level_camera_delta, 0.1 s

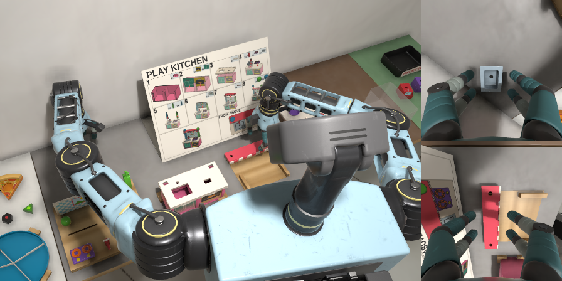R 234 1035 797, 0 100 0, 44 0 -90, 51, tips 19 -34 131, 19 34 131, -19 34 131, -19 -34 131. L -319 1060 765, 0 100 0, -34 0 -94, 58, tips 19 37 131, 19 -37 131, -19 -37 131, -19 37 131. Base. Camera 1109, 6 80 60, 100 -7 0

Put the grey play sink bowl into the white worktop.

R500500500500500500501t500500500i500500500m500500500r500499500 L500506500500500500501t500500500i500500500m500500500r500500500 B500500500
